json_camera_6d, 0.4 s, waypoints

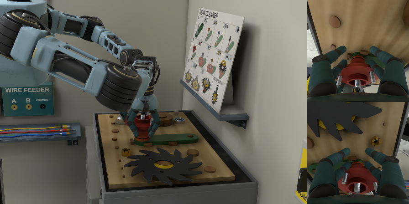R -34 96 1261, -4 94 33, -100 -1 -9, 32, tips 19 -24 132, 19 24 131, -19 24 131, -19 -25 131. L -68 58 1404, 5 100 8, 92 -8 39, 50, tips 18 33 131, 19 -33 131, -19 -34 131, -19 34 131. Base. Camera 563, 4 -95 -30
{"right": {"position": [-0.034, 0.096, 1.261], "rotation": [0.082, 0.336, -0.938, -0.996, -0.008, -0.090], "gripper": 0.032, "thumb": [0.019, -0.024, 0.132], "index": [0.019, 0.024, 0.131], "middle": [-0.019, 0.024, 0.131], "ring": [-0.019, -0.025, 0.131]}, "left": {"position": [-0.068, 0.058, 1.404], "rotation": [-0.394, -0.055, 0.918, 0.918, -0.082, 0.389], "gripper": 0.050, "thumb": [0.018, 0.033, 0.131], "index": [0.019, -0.033, 0.131], "middle": [-0.019, -0.034, 0.131], "ring": [-0.019, 0.034, 0.131]}, "base": [0.000, 0.000, 0.000]}

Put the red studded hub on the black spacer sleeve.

{"right": {"position": [-0.036, 0.097, 1.267], "rotation": [0.085, 0.350, -0.933, -0.996, -0.004, -0.093], "gripper": 0.032, "thumb": [0.019, -0.024, 0.132], "index": [0.019, 0.024, 0.131], "middle": [-0.019, 0.021, 0.130], "ring": [-0.019, -0.018, 0.129]}, "left": {"position": [-0.069, 0.063, 1.400], "rotation": [-0.381, -0.048, 0.923, 0.923, -0.083, 0.377], "gripper": 0.050, "thumb": [0.018, 0.034, 0.131], "index": [0.019, -0.033, 0.131], "middle": [-0.019, -0.023, 0.130], "ring": [-0.019, 0.014, 0.127]}, "base": [0.000, 0.000, 0.000]}
